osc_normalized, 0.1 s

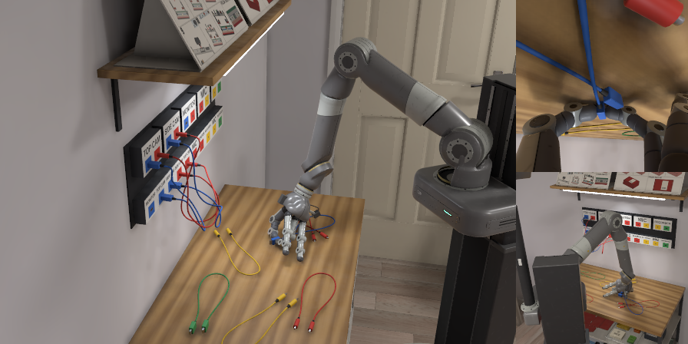R 461 -354 788, 54 8 -84, 0 100 9, 10, tips 0 -19 158, 30 123 159, 0 14 161, -30 125 157. Base. Camera 1164 1232 1852, -34 -84 -42, -93 37 1

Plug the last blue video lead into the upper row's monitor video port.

[0.000, 0.000, 0.000, 0.000, 0.000, 0.000, 1.00, 0.000, 0.046, -0.027, 0.000, -0.022, 0.019, 0.000, -0.069, -0.049, 0.000, -0.022, 0.019, 0.000, 0.000, 0.000]
